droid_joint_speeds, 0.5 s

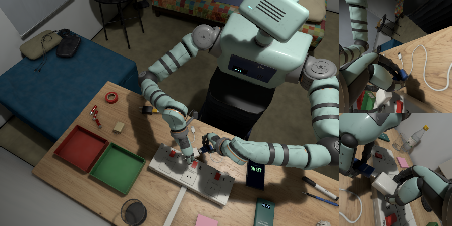R joints 68 46 -32 106 91 -93 43, 574 -90 83, -3 5 -100, 72 70 1, 28, tips 14 18 104, 20 61 106, 5 57 105. L joints 98 43 -72 92 138 -73 -52, 504 -29 76, 17 -15 -97, 64 77 -1, 19, tips 12 -21 105, 19 -53 105, 5 -53 105. Torso joints 118. Camera 856 -23 881, -45 -23 -86, -46 89 0

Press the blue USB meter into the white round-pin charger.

[-0.01, 0.00, 0.00, 0.00, 0.00, 0.01, -0.01, 0.84, 0.000, 0.000, 0.000, 0.000, 0.000, 0.000, 0.000, 0.000, 0.000, 0.00, -0.01, 0.00, -0.02, 0.00, -0.01, 0.00, 0.95, 0.000, 0.000, 0.000, 0.000, 0.000, 0.000, 0.000, 0.000, 0.000, 0.000]
